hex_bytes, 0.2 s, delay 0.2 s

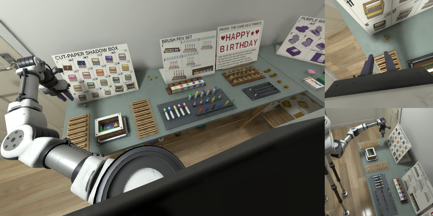R -540 528 428, 0 100 1, 99 0 15, 30. Base. Camera 638, 0 82 57, 100 0 0

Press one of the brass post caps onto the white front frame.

800800800800800800BA78A87717FA
